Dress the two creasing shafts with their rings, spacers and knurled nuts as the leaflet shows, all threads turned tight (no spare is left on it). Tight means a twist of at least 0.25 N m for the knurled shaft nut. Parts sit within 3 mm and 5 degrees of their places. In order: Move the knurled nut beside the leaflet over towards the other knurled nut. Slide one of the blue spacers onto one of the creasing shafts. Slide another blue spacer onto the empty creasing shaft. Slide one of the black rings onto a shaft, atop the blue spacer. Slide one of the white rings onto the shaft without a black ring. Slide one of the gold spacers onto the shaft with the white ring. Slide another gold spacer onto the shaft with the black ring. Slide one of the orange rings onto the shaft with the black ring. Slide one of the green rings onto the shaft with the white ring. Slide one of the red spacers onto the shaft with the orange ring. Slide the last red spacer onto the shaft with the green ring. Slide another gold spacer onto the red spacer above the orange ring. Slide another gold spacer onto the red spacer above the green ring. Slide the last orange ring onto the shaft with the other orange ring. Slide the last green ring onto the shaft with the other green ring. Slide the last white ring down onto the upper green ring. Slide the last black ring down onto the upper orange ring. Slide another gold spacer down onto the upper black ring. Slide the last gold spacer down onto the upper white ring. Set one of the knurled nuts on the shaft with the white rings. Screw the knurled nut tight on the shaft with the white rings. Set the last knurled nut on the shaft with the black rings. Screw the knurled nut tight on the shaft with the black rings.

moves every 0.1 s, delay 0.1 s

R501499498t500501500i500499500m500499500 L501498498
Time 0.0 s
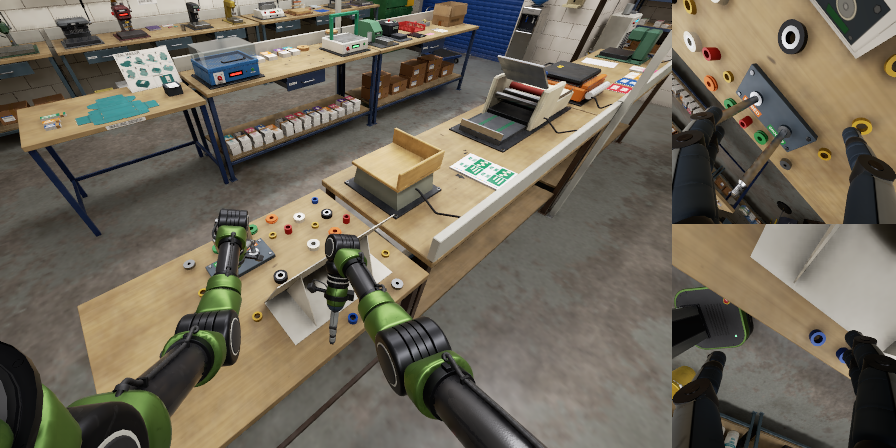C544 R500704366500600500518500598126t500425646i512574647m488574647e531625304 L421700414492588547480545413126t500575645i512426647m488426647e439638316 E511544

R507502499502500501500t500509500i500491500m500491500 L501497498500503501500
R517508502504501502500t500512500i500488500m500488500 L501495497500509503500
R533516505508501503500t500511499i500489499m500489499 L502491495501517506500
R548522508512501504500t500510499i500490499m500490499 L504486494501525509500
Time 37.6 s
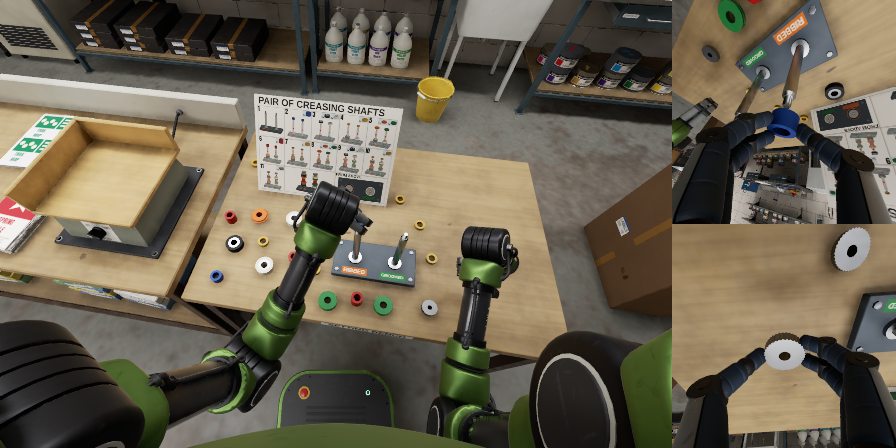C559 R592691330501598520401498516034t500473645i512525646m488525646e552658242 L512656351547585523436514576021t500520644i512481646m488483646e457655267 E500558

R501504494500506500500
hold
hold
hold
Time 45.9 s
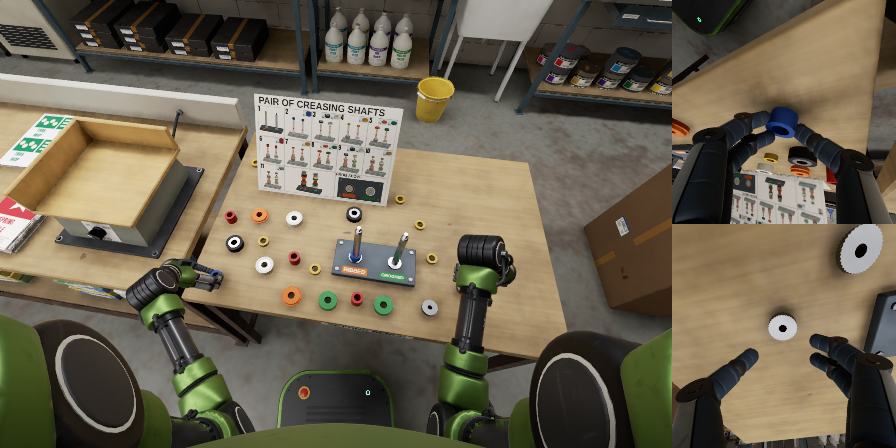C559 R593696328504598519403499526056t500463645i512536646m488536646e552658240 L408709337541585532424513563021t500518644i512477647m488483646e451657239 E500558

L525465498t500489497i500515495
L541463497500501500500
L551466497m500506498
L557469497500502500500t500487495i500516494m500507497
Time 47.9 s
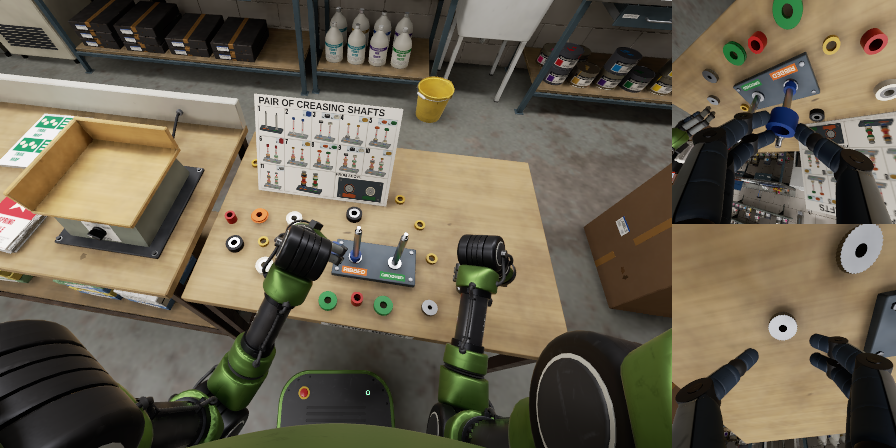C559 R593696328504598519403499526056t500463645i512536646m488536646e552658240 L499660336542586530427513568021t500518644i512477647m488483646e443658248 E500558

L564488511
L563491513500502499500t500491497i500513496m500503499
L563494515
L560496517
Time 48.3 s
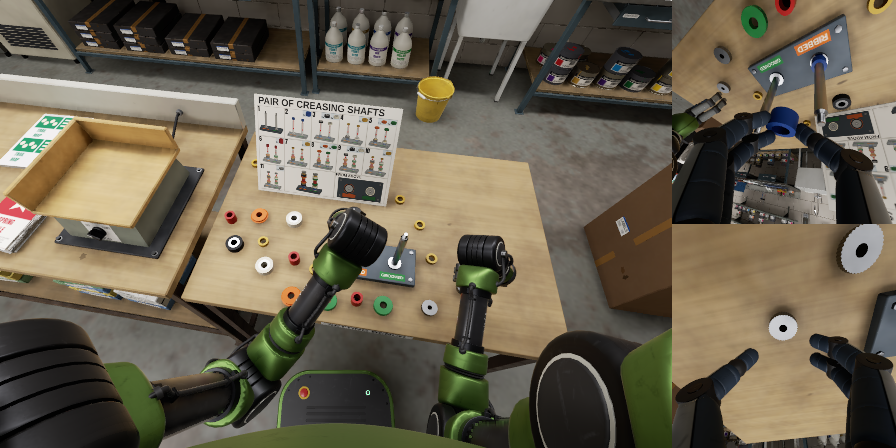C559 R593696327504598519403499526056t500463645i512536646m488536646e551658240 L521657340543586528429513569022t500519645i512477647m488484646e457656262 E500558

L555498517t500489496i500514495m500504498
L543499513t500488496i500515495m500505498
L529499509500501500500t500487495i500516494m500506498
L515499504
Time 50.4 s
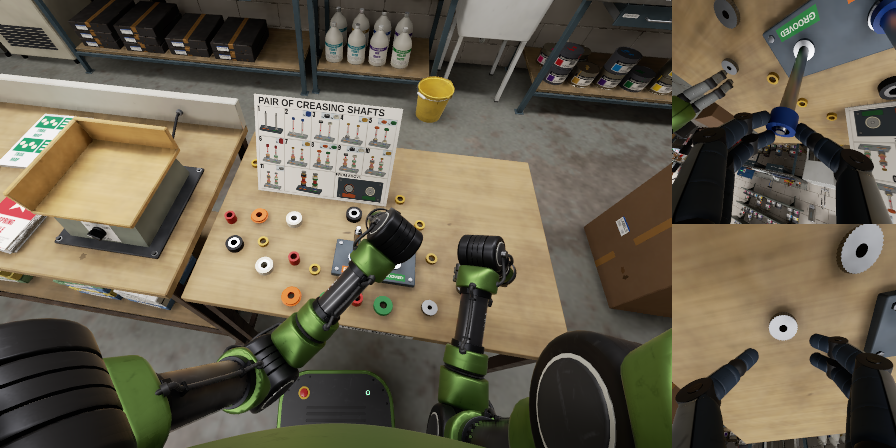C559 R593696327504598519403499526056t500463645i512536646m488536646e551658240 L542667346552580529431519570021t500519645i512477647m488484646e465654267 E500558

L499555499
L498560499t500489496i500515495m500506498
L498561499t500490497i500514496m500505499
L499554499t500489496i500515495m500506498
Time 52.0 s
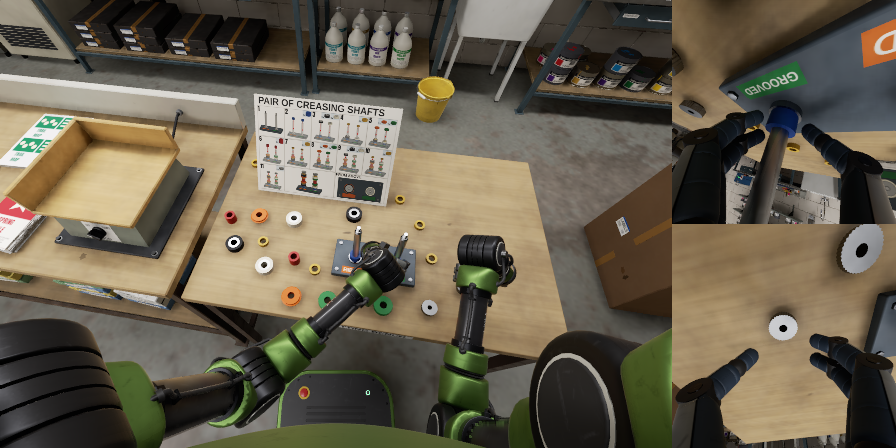C559 R593696327504598519403499526056t500463645i512536646m488536646e551658240 L541703346552580529431519570042t500529645i512469647m488470646e459656262 E500558

Lm500501500
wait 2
R495499505500499501500t500495500i500506500m500506500 L496494495
R489499512501498501500 L492488490t500504500i500495500m500496500
R479499526502496501500 L484479478t500511500i500488500m500489500
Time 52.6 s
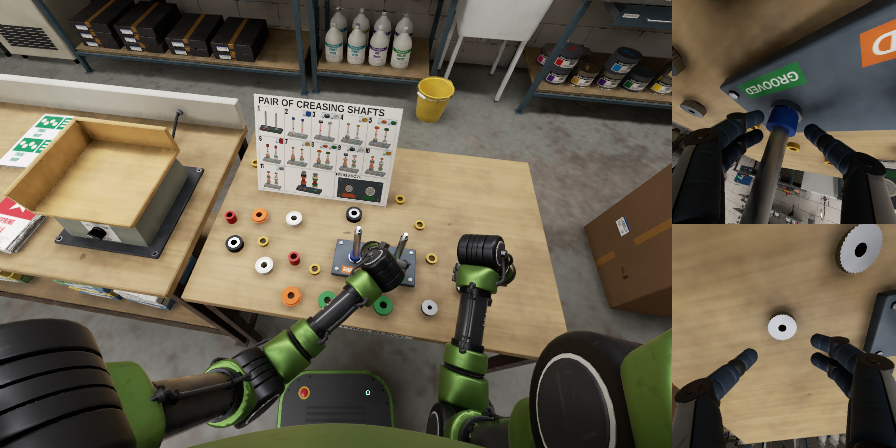C559 R593696328503598519403498525061t500460645i512539646m488539646e551658240 L541702346552580529431519570044t500531645i512470647m488470646e459656261 E500558

R470500537503494501500t500498500 L477475466t500511500
R463499547504492501500 L470480454500501501500
R460499550504491501500 L464488450
R459499552504490502500 L453496461500502502500
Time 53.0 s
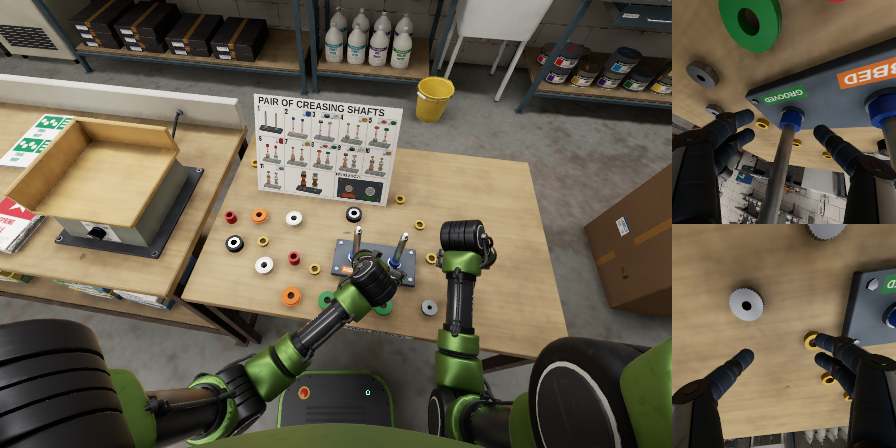C559 R583696341501597522402496518067t500458645i512541646m488541646e553658247 L533695334552581529431519570066t500542645i512459647m488460646e451658254 E500558

R459499552504490502500 L443499477
R459499553505491502500 L436501496500502502500
R458499553505491502500 L435501508
R458499552505491502500 L435501516501501502500
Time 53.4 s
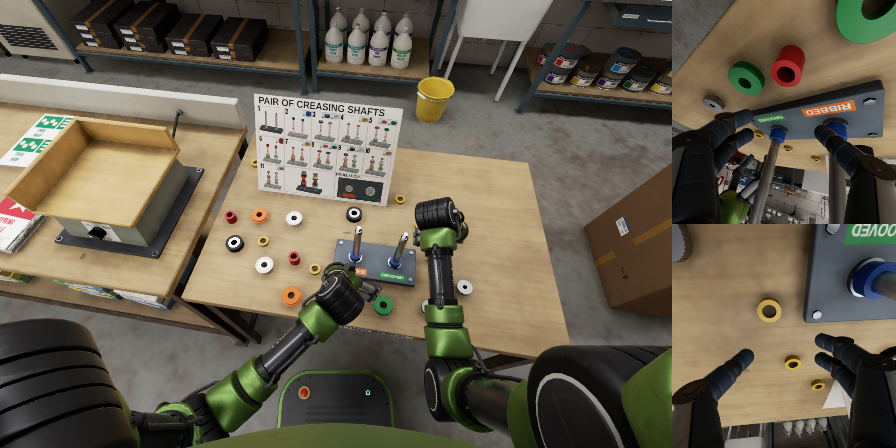C559 R569696360496596527400494507067t500458645i512542646m488542646e554657260 L514695327551582528433517572067t500543645i512459647m488459646e436658242 E500558

R457499551504490502500 L436501521501501502500
R455499547505490502500 L437501523501501503500
R451499543505490502500 L437500524
R446500537505490502500 L437500524501501502500
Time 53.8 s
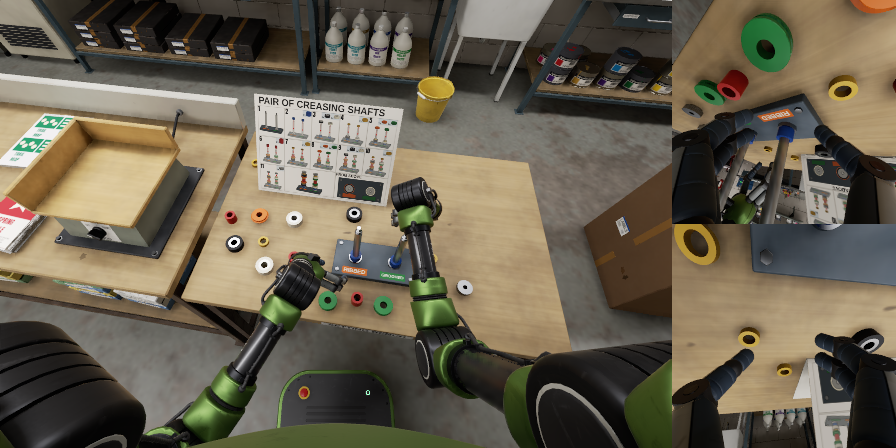C559 R554696377491595531400492495067t500458645i512542646m488542646e551655273 L493695334549583527433516573067t500543645i512459647m488459646e434656232 E500558

R442499531505490502500 L437500524501501502500
R438500523505490502500 L437501524501501502500
R436499516505490502500 L437501525501501503500
R434499509505490502500 L437501525
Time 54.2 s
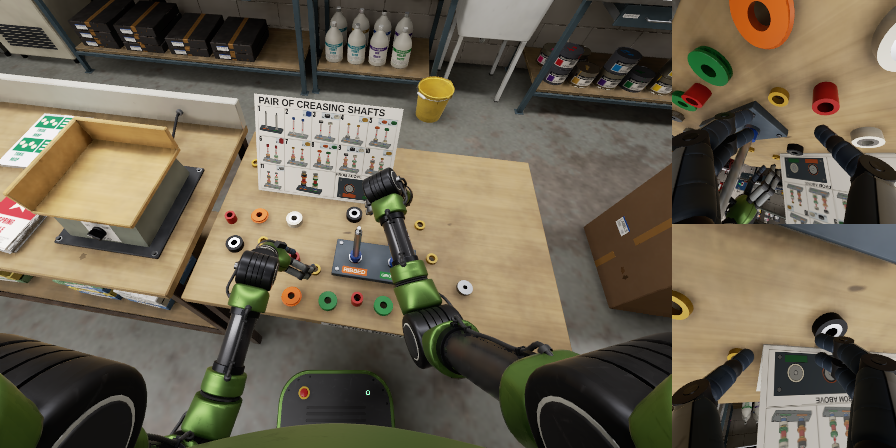C559 R534696388486593534402491483067t500458645i512542646m488542646e546651282 L471696343548583527434514574067t500543645i512459647m488459646e440656230 E500558

R434499503504490502500 L437500525501501503500
R433499498504490503500 L437500524
R433500496504490503500 L437500524501501502500
R433499495504491502500 L437500525500501502500
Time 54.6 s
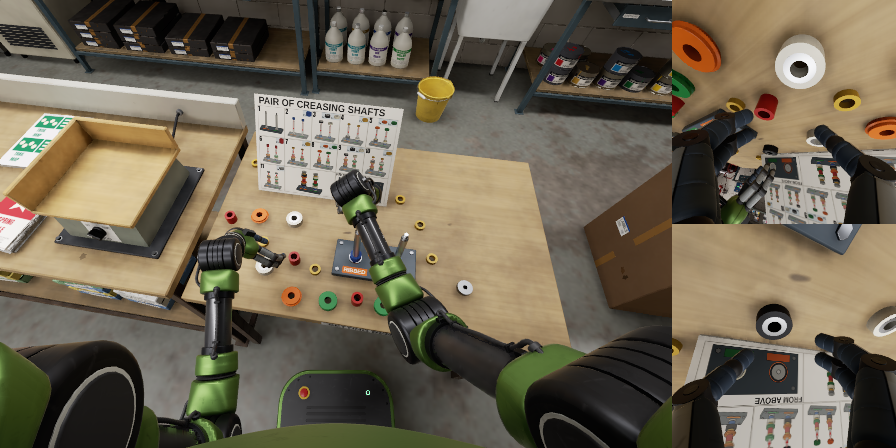C559 R511696390480591537405490471067t500458645i512542646m488542646e540649284 L449696352547584527435513575067t500543645i512459647m488459646e445657237 E500558

R434499495505491502500 L437500525500501503500
R434499495504491502500 L439500524
R434500496504490502500 L443500522501500503500
R436500496504491502500 L455500517501500502500
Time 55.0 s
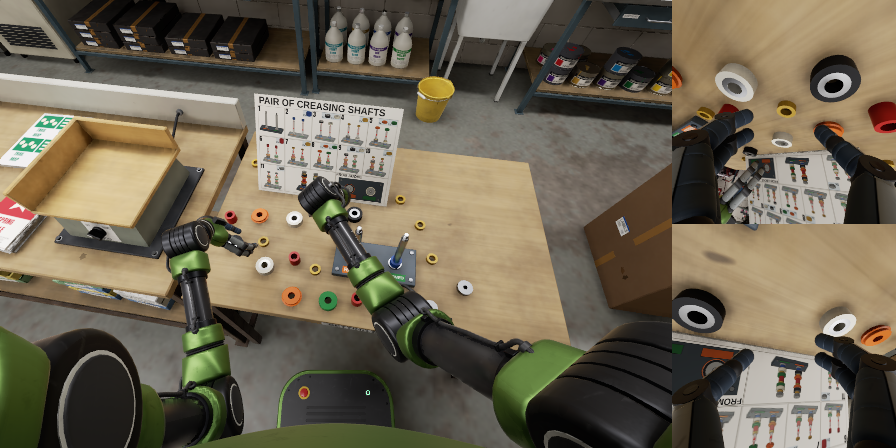C559 R488696388474588539408490461067t500458645i512542646m488542646e532647285 L428697360546585526436511576067t500543645i512459647m488459646e443658250 E500558

R440499496504491502500 L469499511
R453499496503493502500 L484499505
R467498496502495502500 L494498502500500501500
R484499497 L500499500
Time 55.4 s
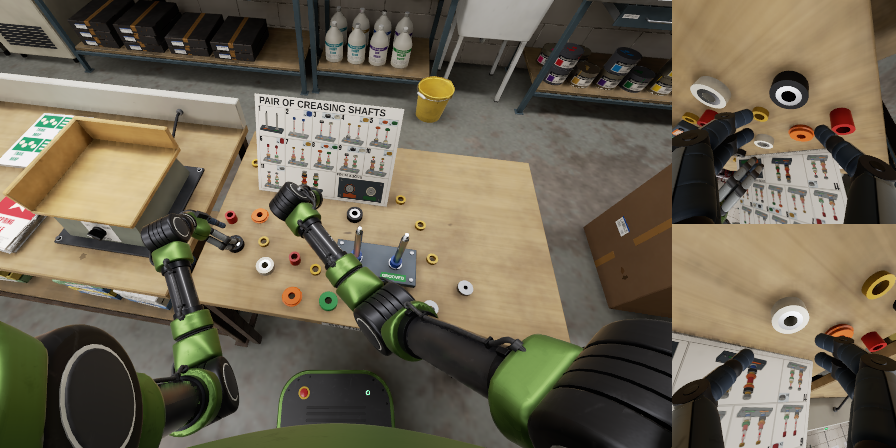C559 R468696388469586539413490452067t500458645i512542646m488542646e524643288 L418697364545585526436510576067t500543645i512459647m488459646e440657258 E500558

R493499498
hold
L501499499
hold
hold
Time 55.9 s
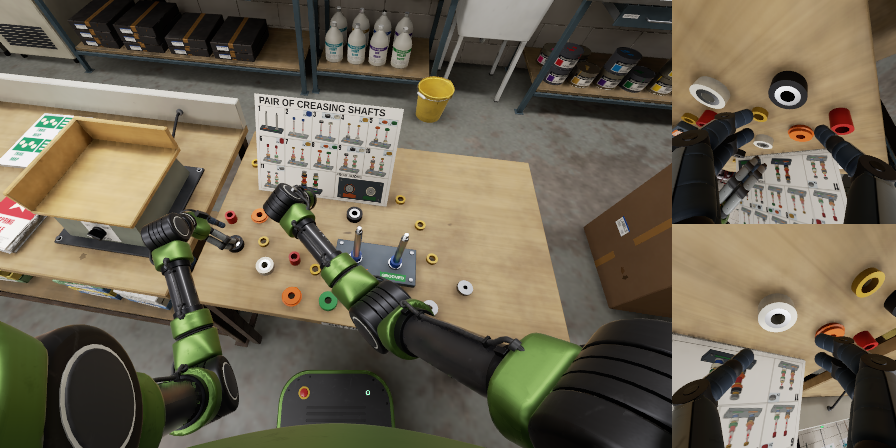C559 R465696387467586539414490451067t500458645i512542646m488542646e522642289 L417697365544586526436510576067t500543645i512459647m488459646e439657258 E500558

hold
R503498499
R504498499 L502499499
hold
L502499499
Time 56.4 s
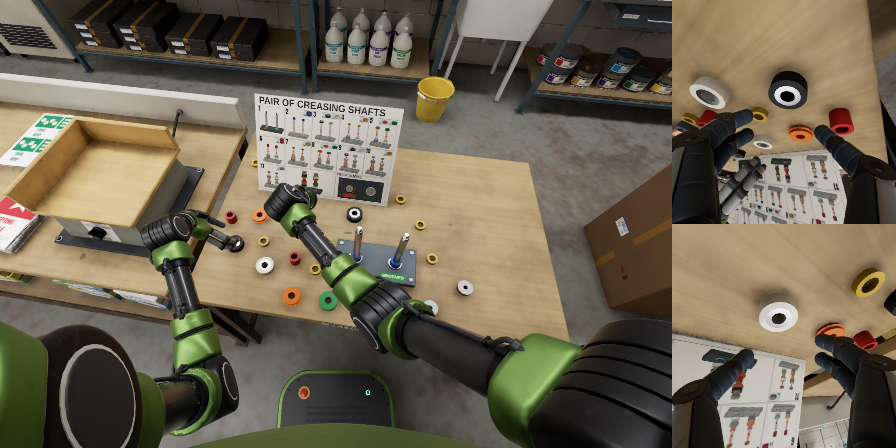C559 R465696387467586539414490451067t500458645i512542646m488542646e522642289 L417697365544586526436510576067t500543645i512459647m488459646e439657258 E500558

hold
hold
R501507499 L501506499
R501515498501500499500t500504500i500496500m500496500 L501514498t500496500i500504500m500503500
R501527498t500506500 L501525498t500494500m500504500
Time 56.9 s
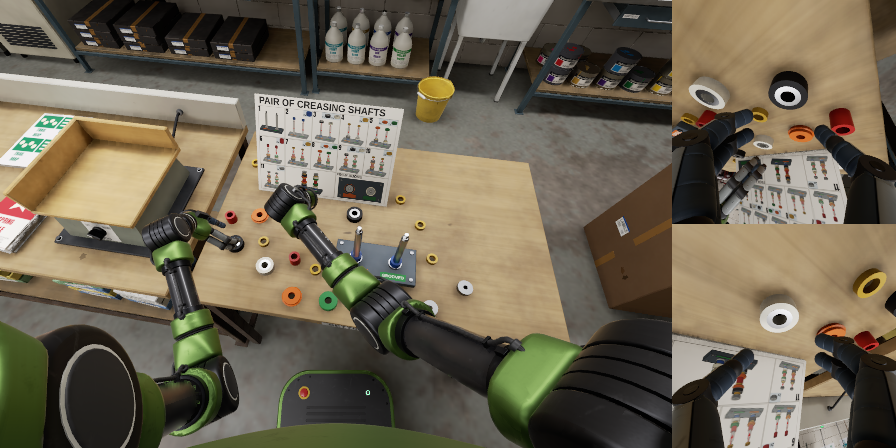C559 R466697387467586539414490451067t500458645i512541646m488542646e522642289 L418698365544586526436510576066t500543645i512459647m488459646e440657258 E500558

R501532498t500503500 L500531498t500497500i500503500m500503500
R501530498t500506500i500495500m500495500 L500529498500500501500t500494500i500505500m500505500
R501522499t500504500 L500521498t500496500
R501512499t500506500i500489500m500489500 L501511499t500490500i500511500m500511500
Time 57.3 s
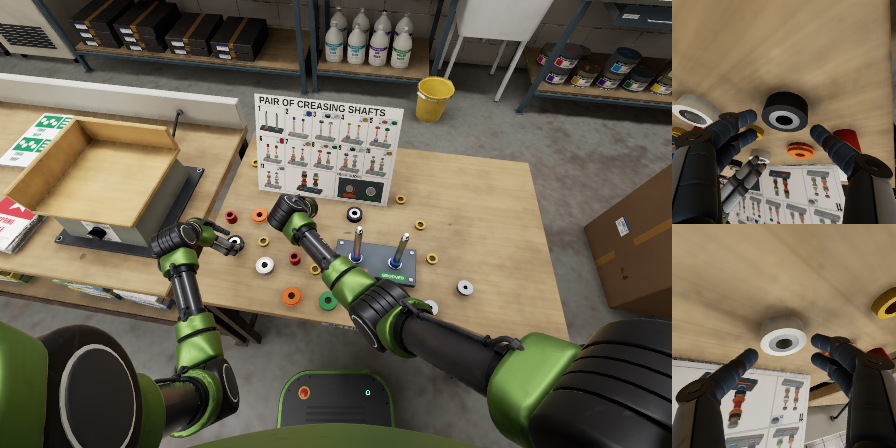C559 R466707387468586540414491451055t500464645i512536646m488536646e521642289 L417708364544586526436510576056t500536645i512464647m488464646e440657257 E500558

Rt500505500i500495500m500495500 L501505499t500495500i500504500m500504500
Rt500505500i500495500m500495500 Lt500501500i500503500m500502500
Rt500503500i500498500 Lt500498500i500503500m500501500
R501500499t500511497i500491498m500492498 Lt500488497i500509498m500508498
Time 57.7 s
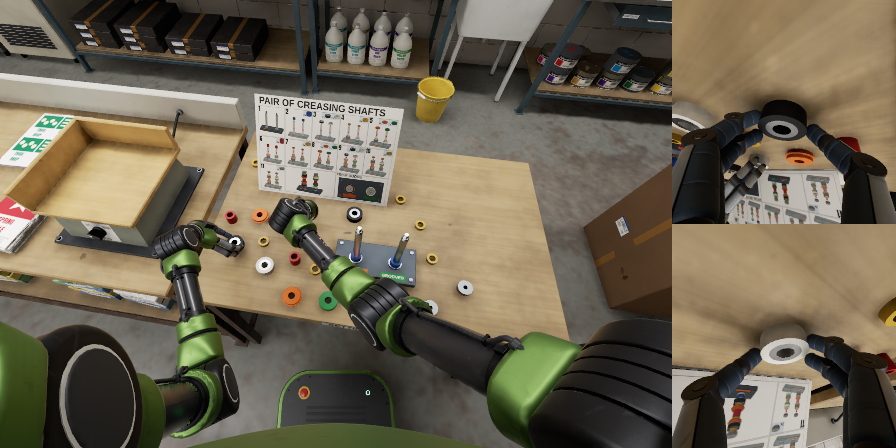C559 R466710387468586540414491451046t500468646i512532647m488530646e521641290 L417710364544586526436510576047t500533645i512468647m488469646e440657257 E500558

Rt500519494i500484496m500487496 Lt500480495i500515497m500514497
R501500499t500521493i500482495m500486496 Lt500478493i500518495m500515496
Rt500521493i500480495m500486496 Li500519495m500513497
Rt500520494m500485496 Lt500479494i500520495m500515497
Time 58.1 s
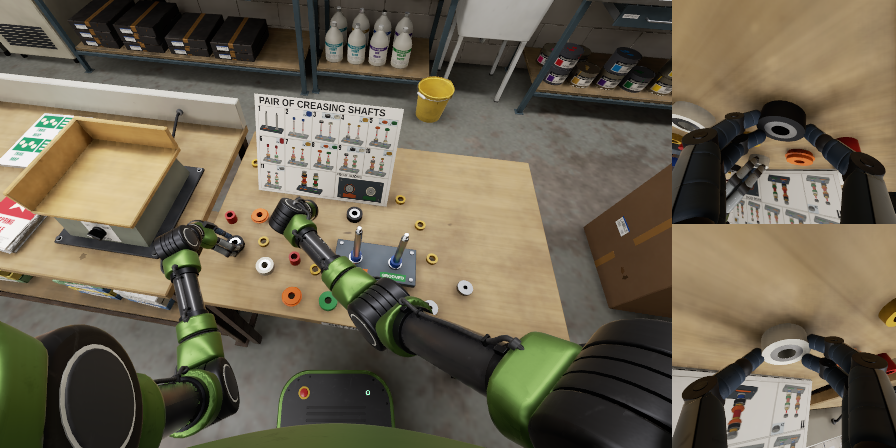C559 R466710387468586540414491451041t500471644i512532646m488527646e521641290 L417710364544586526436510576041t500529644i512468647m488473646e440657257 E500558

R501499499 L501499499t500480494
R501493499 L501493499m500515496
R502485498500499500500 L503485499
R509470497500497500500 L511472498
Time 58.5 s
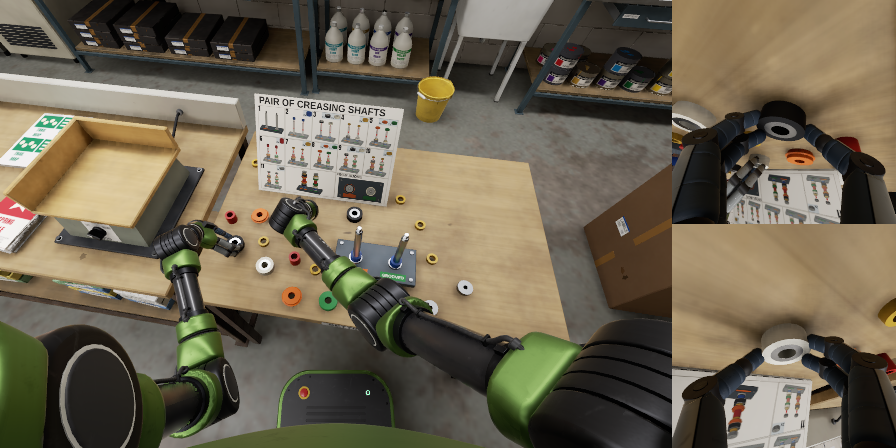C559 R466709387468586540414491451041t500471644i512532646m488526646e521641290 L418709364544586526436510576041t500529644i512468647m488473646e440657257 E500558

R518459495500495500500 L522462496
R530452492500493500500 L537457493t500481495m500514496
R538451489500490500500 L547457492
R543452488500489500500 L552460492
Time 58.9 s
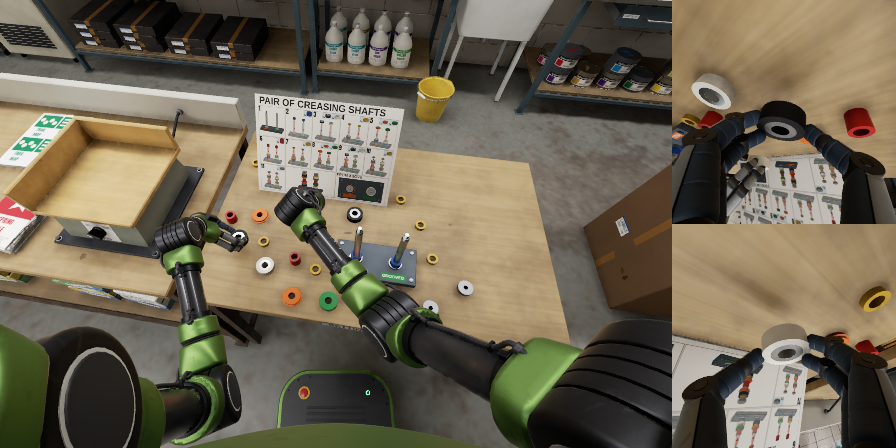C559 R472696385466586538417491445041t500471644i512532646m488526646e527645285 L426697363543586526436509576041t500529644i512468647m488473646e442658255 E500558

R544453488500488500500 L554462492
R544453489500488500500 L554462492
R545454489500488500500 L554462491t500482495i500519495m500513496
R546455487500488500500 L553462491
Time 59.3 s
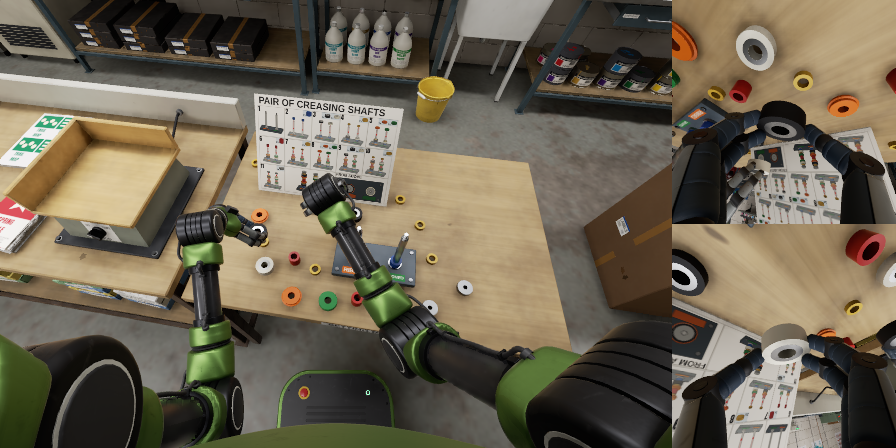C559 R487680381461586532425491434041t500471644i512532646m488526646e536651279 L443684361543586526436509576041t500529645i512468647m488473646e443658250 E500558

R547457485500488500500 L553462491t500483495
R548459481500488500500 L554462491
R550463478500488500500 L555463491
R551469474500488500500 L556465491
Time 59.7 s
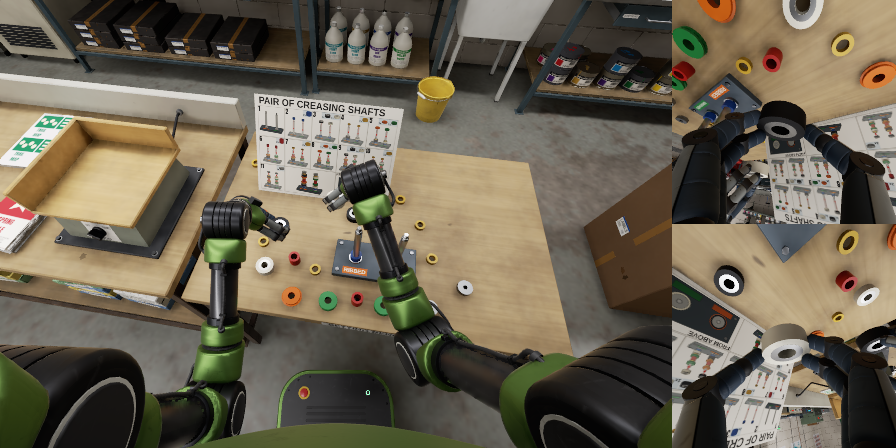C559 R502665376457586527435491424041t500471644i512532646m488526646e543653276 L461672358543586526436509576041t500529645i512468647m488473646e444658251 E500558

R551474471500487500500 L557469491
R552480468500487500500 L559472491
R552485465500487500500 L561476490
R552491462500488500500 L562480490
